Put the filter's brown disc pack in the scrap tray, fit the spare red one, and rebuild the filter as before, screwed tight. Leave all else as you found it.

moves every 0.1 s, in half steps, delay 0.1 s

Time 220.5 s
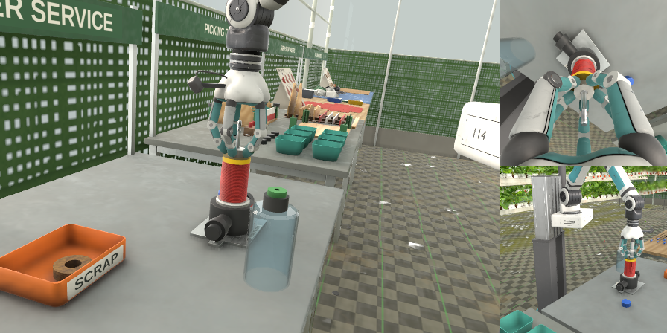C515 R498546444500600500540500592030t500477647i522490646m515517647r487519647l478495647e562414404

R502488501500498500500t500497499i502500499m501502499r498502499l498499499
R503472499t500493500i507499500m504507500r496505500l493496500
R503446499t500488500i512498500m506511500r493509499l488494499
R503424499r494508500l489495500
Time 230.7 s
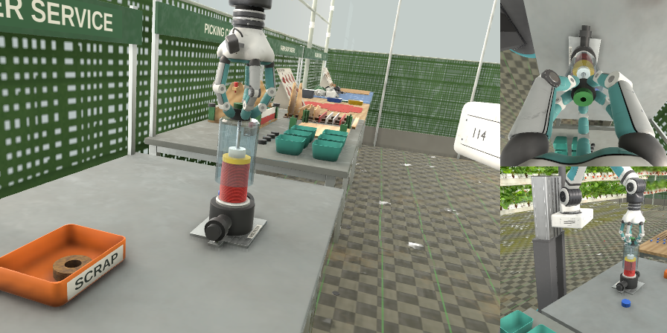C515 R498527443500600500461500592033t500476646i522492646m514520646r485520646l477493646e570407399

R501496498
hold
R503496499
R502500501
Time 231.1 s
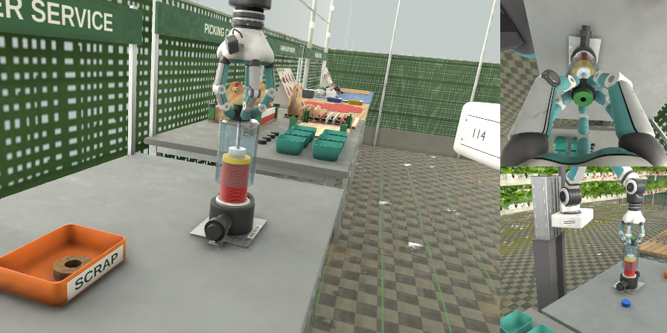C515 R498527443500600500461500592033t500476646i522492646m514520646r485520646l477493646e570407399

R502502501502500501500
R501502498
R503500499
R503502499
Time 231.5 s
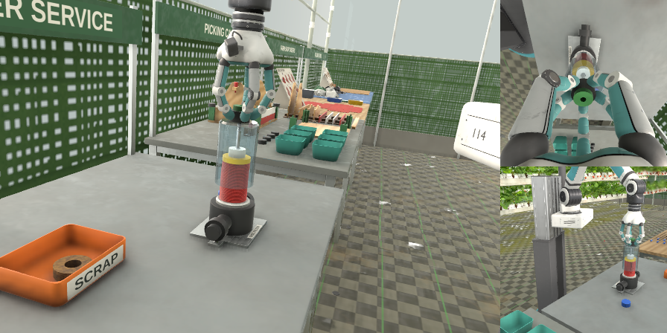C515 R498528443500600501461499592033t500476646i522492646m514520646r485520646l477492646e570408399

hold
R502500501
R502500501
R503502499
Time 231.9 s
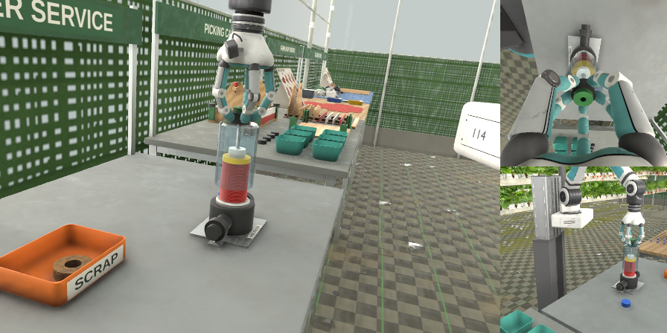C515 R498529443500600501461499592033t500476646i522492646m514520646r485520646l477492646e569408399

R503502499501500498500t499513493m493486493
hold
R502500501
R502502501
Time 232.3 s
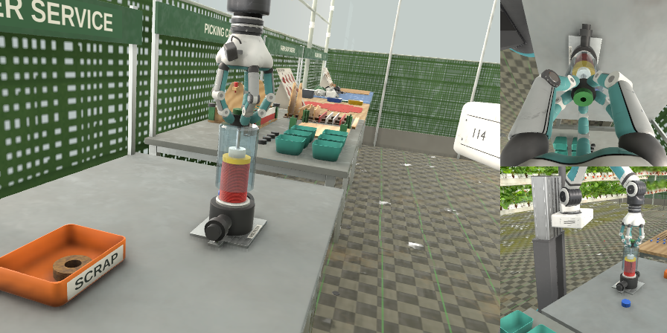C515 R498530443501600501461499592033t500476646i522492646m514520646r485520646l477493646e569408400

R503502499
R503502499
hold
R502502501
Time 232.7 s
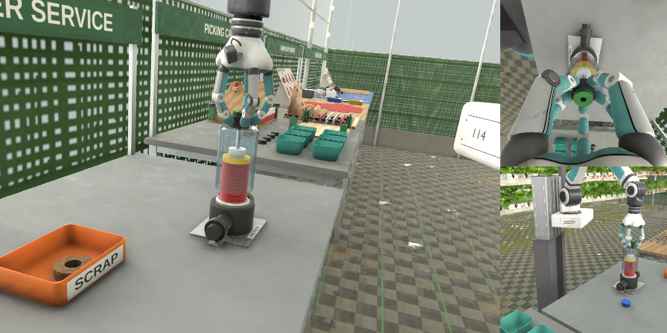C515 R498531443501600501461499592033t500476646i522492646m514520646r485520646l477492646e568409400

R502502501
R503502499
R503502499
hold
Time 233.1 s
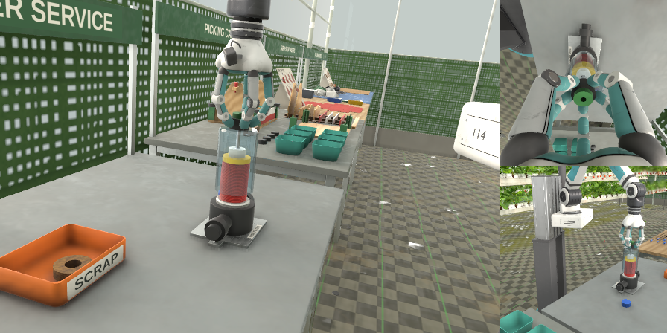C515 R498532443501600501461499592033t500476646i522492646m514520646r485520646l477492646e568409400

R503500499
R503502499
R502502501
R502502501
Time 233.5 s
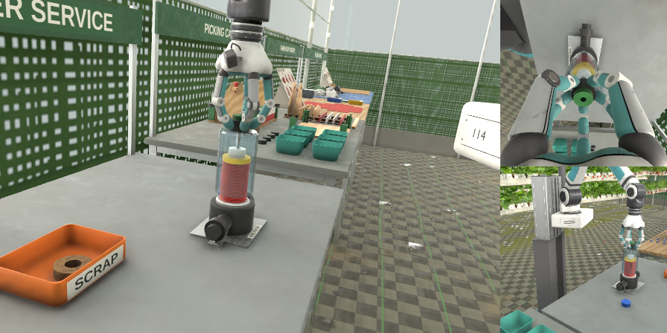C515 R498533443501600501461499592033t500476646i522492646m514520646r485520646l477493646e568409400

hold
R503502499
hold
R501502498
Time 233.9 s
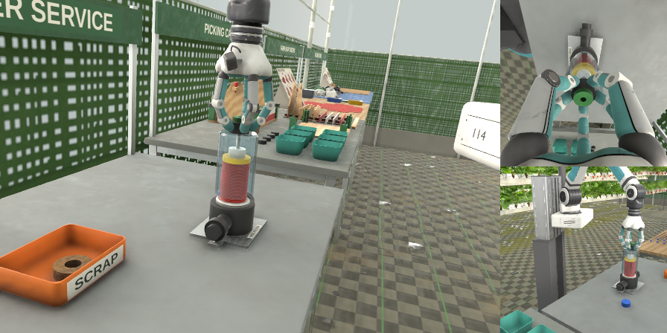C515 R498534443501600501461500592033t500476646i522492646m514520646r485520646l477493646e567409401

R500502500
R502502501
R503500499
R503500499
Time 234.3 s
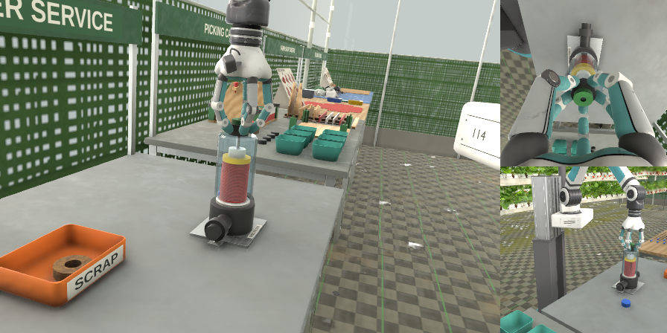C515 R498535443501600501461499592033t500476646i522492646m514520646r485520646l477493646e567410401

R503502499
R503502499
R503502499
R502502501
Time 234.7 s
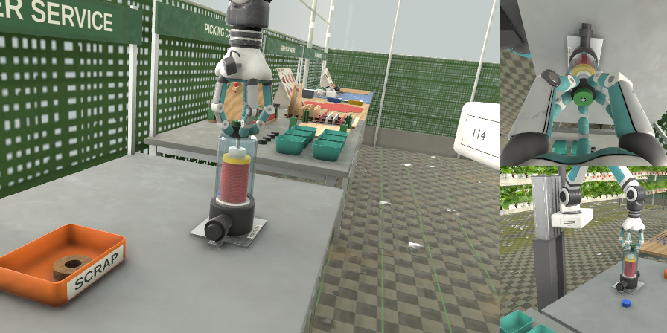C515 R498536443501600501461499592033t500476646i522492646m514520646r485520646l477493646e566410401

R502502501
R503502499
hold
R503500499
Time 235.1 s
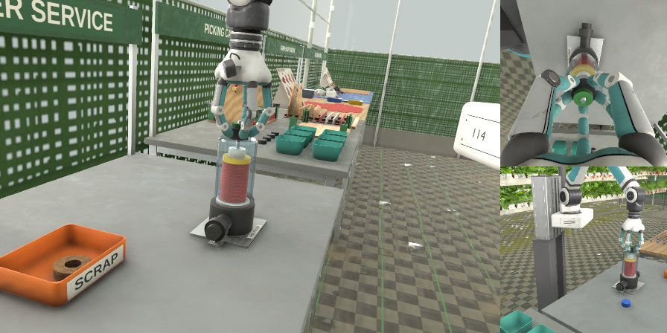C515 R498537443501600501461499592033t500476646i522492646m514520646r485520646l477493646e566410401

R502502501
R502502501
R502502501
R503502499
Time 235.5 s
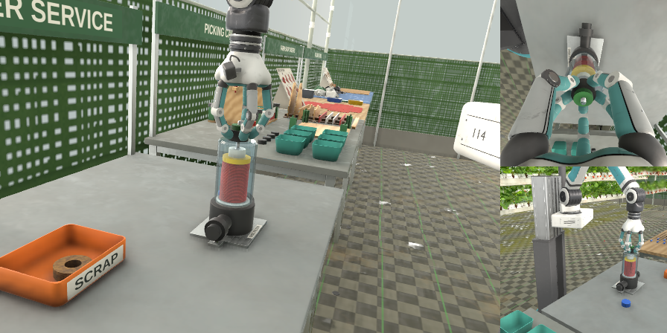C515 R498538443501600501461499592033t500476646i522492646m514520646r485520646l477493646e565411402

hold
R501500498
R502502501
R502502501
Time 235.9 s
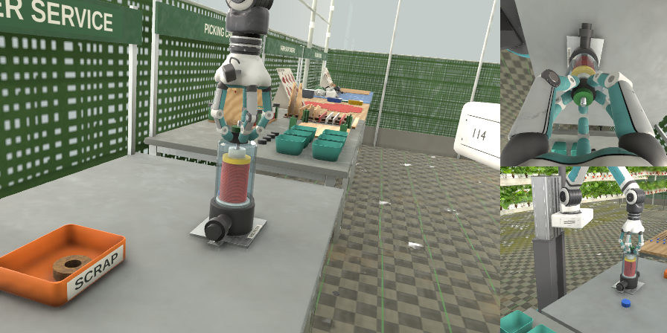C515 R498539443501600501461499592033t500476646i522492646m514520646r485520646l477493646e565411402

R503502499
R503504499
R503504499499500502500
R503502499
hold
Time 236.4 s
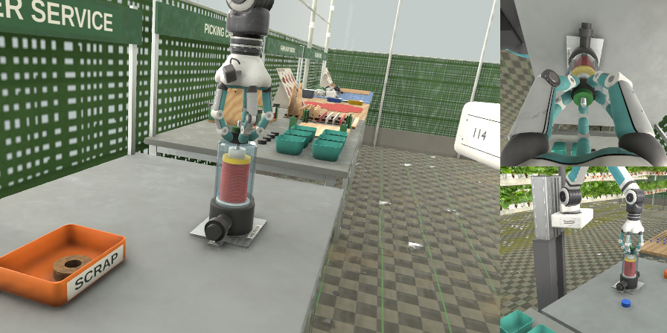C515 R498539443500600501461499592033t500476646i522492646m514519646r485520646l477493646e565411402

hold
hold
R502498501
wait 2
R503498499
hold
Rt499509496i491504496m496491496r506488494l511503495
R503498499500498500500t500502499i498501499m499498499r501497499l503501499
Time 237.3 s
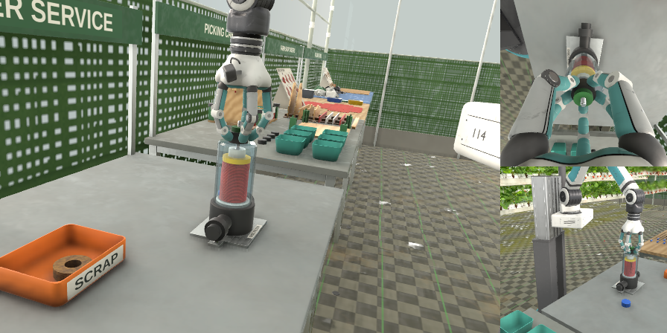C515 R498539444500600501461499592033t500476646i522492646m514519646r485520646l477493646e565411402

R503498499498496499500t500499500i501500500m500501500r500501500l499500500
hold
R502500501499498502500t500499500m501500500r499500500l499500500
R502500501499496502500i501500500m501500500r499500500
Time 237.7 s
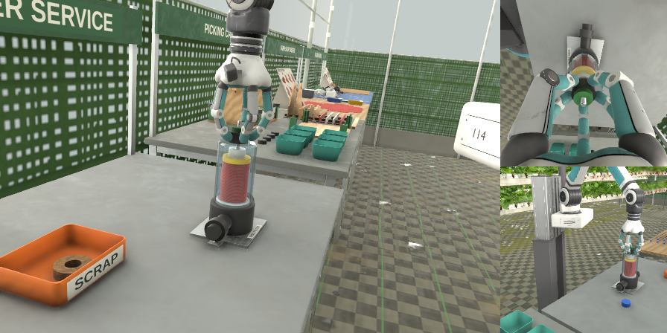C515 R498539443500600500459500591037t500474646i524492646m515521646r484522647l475492646e565411402

R503494499t500497500i503499500m503503500r498503500l497499500
R503480499t500492500i510497500m506507500r495507500l491497500
R503462499t500492500m505507500r496506500
R504440501502498501500t500495500i506498500l494498500
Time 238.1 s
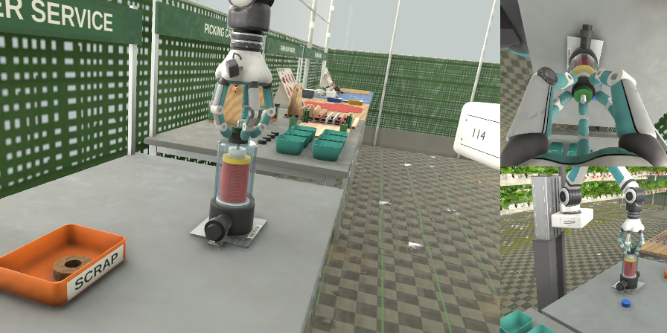C515 R498536443500600499458500591047t500468646i529490646m518525646r481526647l471490646e566410402

R502432505500492500500
R500442522500478500500
R496464544501464498500
R495492569501450498500
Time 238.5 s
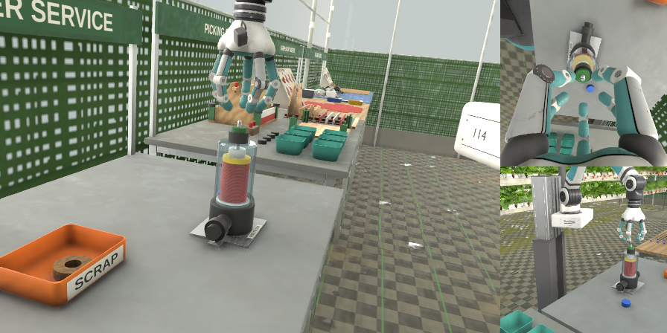C515 R498523447499600500447500585054t500465646i533489646m521528646r479528647l467489646e571407399

R494516585500442500500
R492536589500436500500
R492552584500434500500
R494564579502434501500
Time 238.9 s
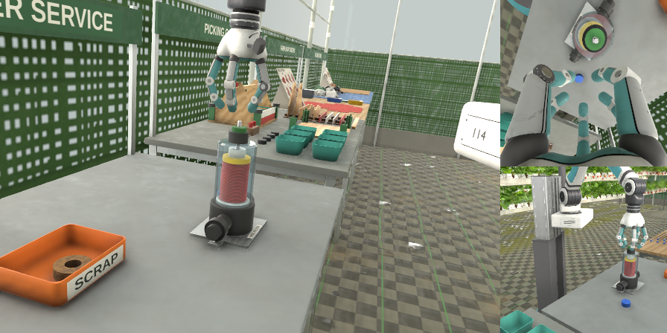C515 R496528465500600499415501553054t500465646i533489646m521529646r479528647l467489646e566413409

R495572571501432503500
R496580562501432503500
R495586552502434501500
R496590544502434501500
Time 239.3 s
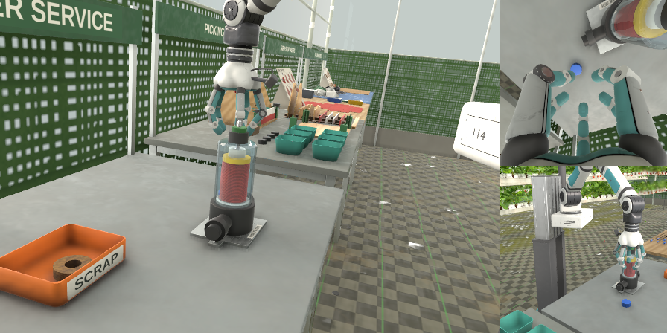C515 R494546481500600499400500504054t500465646i533489646m521529646r479528647l467489646e559426421

R498592533502432501500
R500594523502434501500
R500584513502442501500
R500560504501458503500
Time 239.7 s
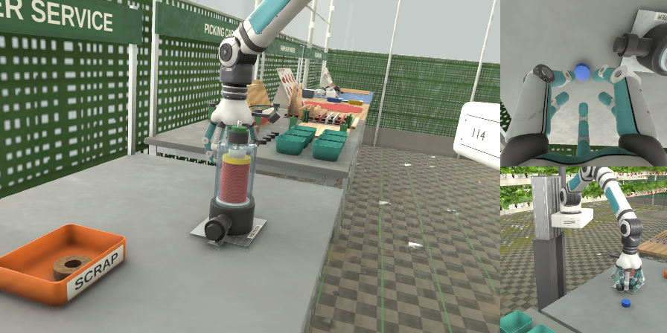C515 R494567488501600499411500455054t500465646i533489646m521529646r479528647l467489646e553442430

R502536501501476503500
R503514499502490501500
hold
hold
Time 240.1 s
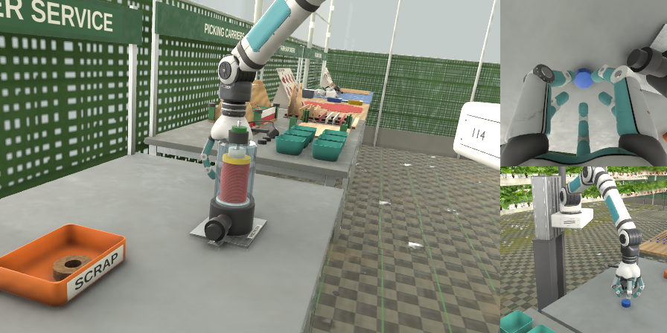C515 R493574489500600500419500441054t500465646i533489646m521529646r479528647l467489646e551448432

hold
R503512499
R503526499
R501538498
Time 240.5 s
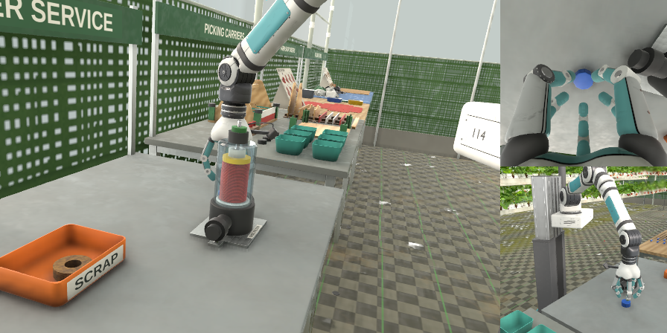C515 R494575488500600500419500441054t500465646i533489646m521529646r479528647l467489646e551448433

R500540500
R503534499
R503520499t500501500i499501500m499499500r501499500l501500500
R501508498t500504500i496502500m497496500r504496500l504501500
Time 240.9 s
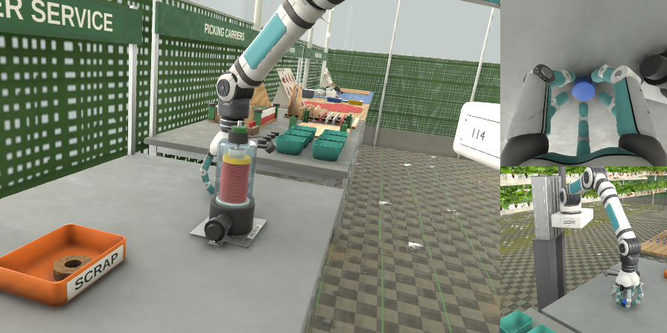C515 R494584488500600500419500441054t500465646i533489646m521529646r479528647l467489646e549454434

R501500498500502500500t500508500i493503500m495494500r506493500l508503500
R501498498500504500500t500510500i490503500m494492500r507491500l510503500
Rm495493500r503496499l508503500
R503498499502504501500t500504498i493502497m495494497r505493496l507502497
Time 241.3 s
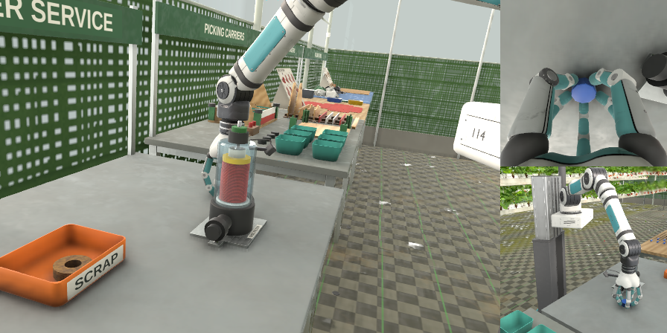C515 R493585488500600500418500443039t500473647i526491647m516523647r484522647l474491647e549456434

Rt500511494i483506491m490486491r511484490l516505491
R503498499500502500500t500518489i474509483m484478483r517476482l526508483
Rt500519490i474509484r517476483
Rr517477484l524508485
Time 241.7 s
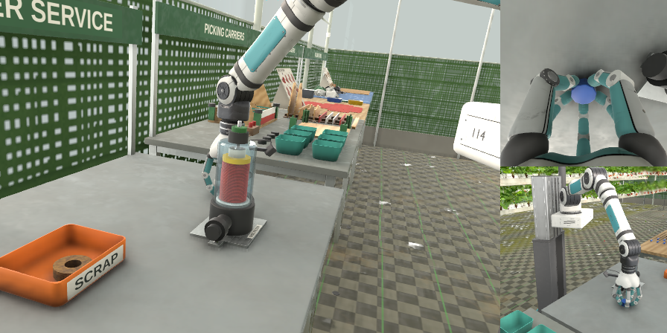C515 R494585489500600500417500444034t500475645i524492645m514520645r485521645l476492645e549455434

R501496498m486480486
hold
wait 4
R501484498500496500500
R501466496500488500500
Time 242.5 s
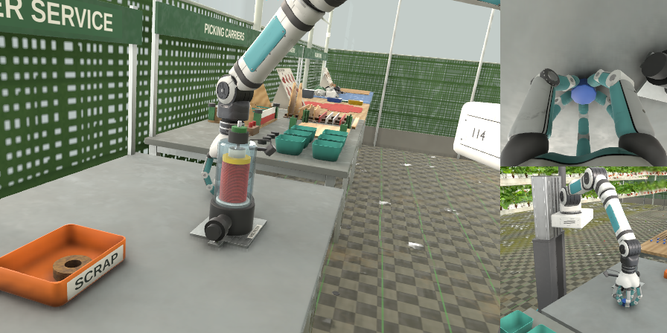C515 R493585488500600500417500445034t500475645i524492645m514520645r485521645l476492645e549455434

R501440496499476502500
R505420493500462500500
R506402485500448500500
R505396476500438500500
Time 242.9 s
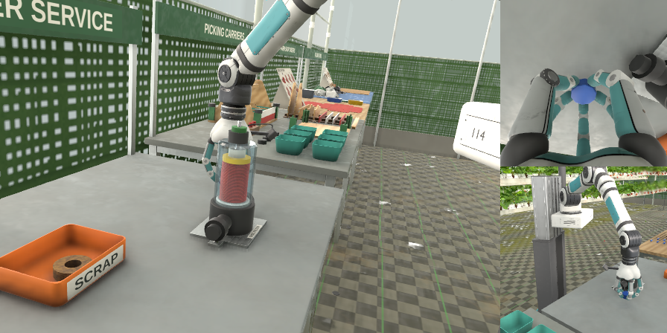C515 R493573488500600500428500430034t500475645i524492645m515520645r485521645l476492645e551447432

R504396465500434500500
R505400457500432500500
R508404450501432498500
R509408441501434498500
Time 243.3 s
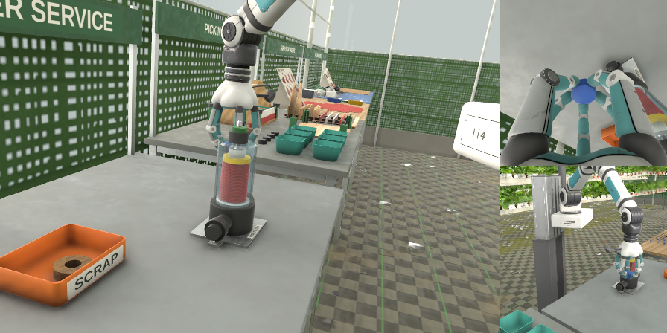C515 R494551481499600500471500404034t500475645i524492645m515520645r485521645l476492645e557430423

R510414433498434499500t500518490i476510485m485480486r517478485l524507485
R510420427498434499500
R511428421498434499500
R511436414500434500500
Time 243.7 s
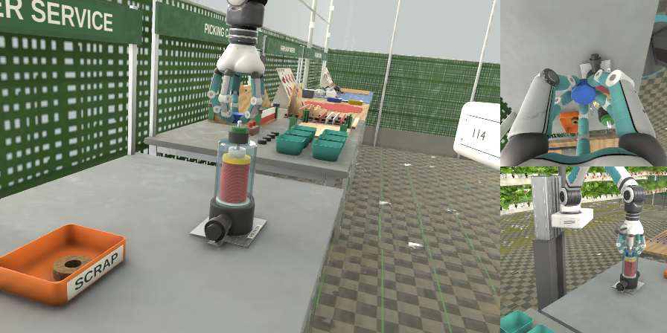C515 R496532467500600500521500402034t500475645i524492645m514520645r485521645l477492645e564416412

R511450414500438500500
R511466419498444499500
R509494441498458499500
R504518465500472500500
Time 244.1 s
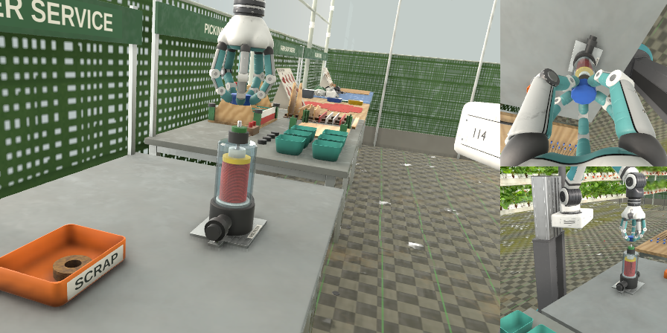C515 R498521448499600500564501423034t500475645i524492645m514520645r485521645l477492645e572407400

R503530486500486500500
R501530496498496499500
R502516501
hold
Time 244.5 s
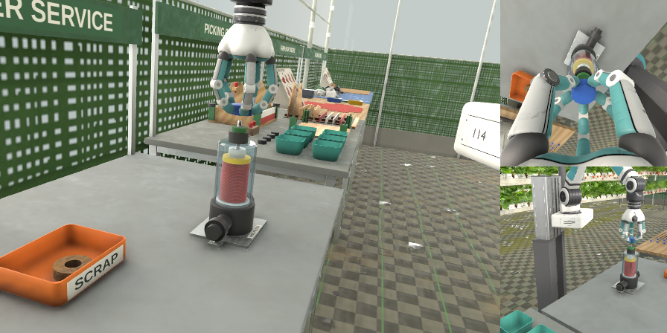C515 R498526443500600500574500433034t500475645i524492645m514520645r485521645l477492645e571407399

R503498499
hold
hold
hold
R504500501
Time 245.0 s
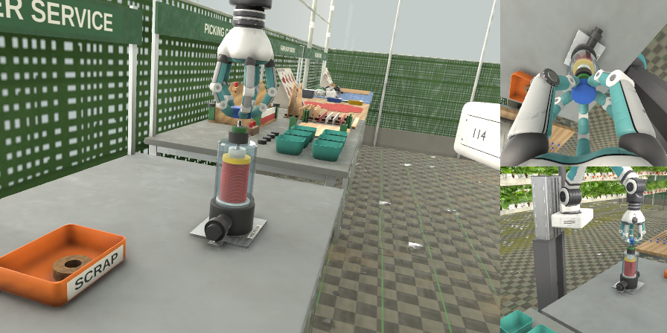C515 R498527443500600500574500432034t500475645i524492645m514520645r485521645l477492645e570407399

hold
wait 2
R502500501
R502502501
R502504501
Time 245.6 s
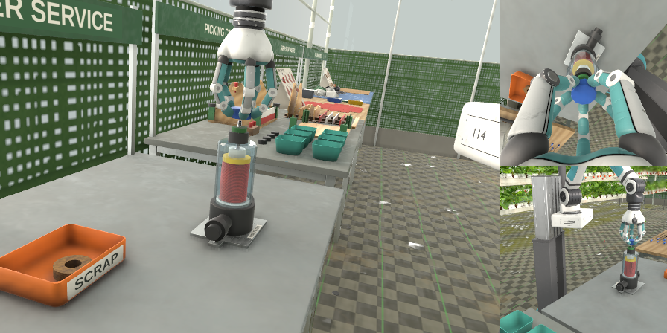C515 R498527444500600500574500432034t500475645i524492645m514520645r485521645l477492645e570407399

R502508501
R502510501
R502508501
R502508501
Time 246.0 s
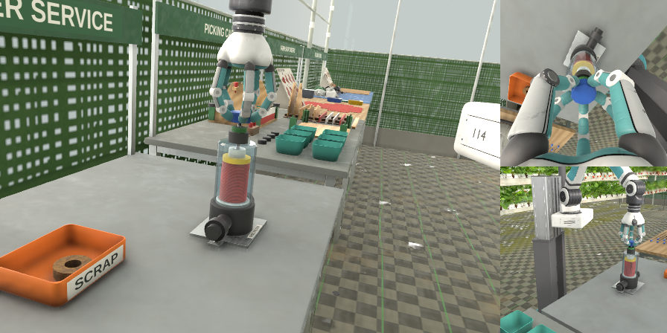C515 R498530444500600500574500432034t500475645i524492645m514520645r485521645l477492645e569408400

R503506499
hold
hold
hold
R502500501500508500500i476511485r517479485l524506486
